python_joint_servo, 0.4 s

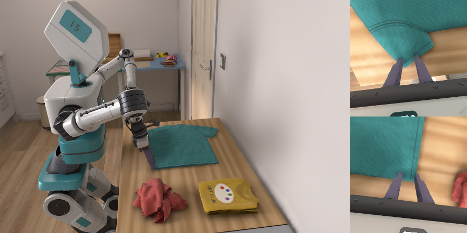R joints 120 27 -129 134 -104 58 107, 360 -122 22, 26 0 -97, -1 -100 0, 35. L joints 117 45 -127 141 -91 64 89, 283 178 19, 0 0 -100, -1 -100 0, 35. Torso joints 270. Base. Camera 329 -1233 795, 12 90 -43, 99 -14 -2
right.servo_j([2.087, 0.473, -2.250, 2.340, -1.807, 1.016, 1.864])
right.gripper.move(0.035)
left.servo_j([2.037, 0.785, -2.223, 2.453, -1.595, 1.126, 1.552])
left.gripper.move(0.035)
torso.move(0.270)
base.move(0.000, 0.000, 0.000)

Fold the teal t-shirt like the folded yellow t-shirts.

right.servo_j([2.073, 0.468, -2.256, 2.336, -1.824, 1.013, 1.872])
left.servo_j([2.024, 0.781, -2.230, 2.450, -1.612, 1.120, 1.558])
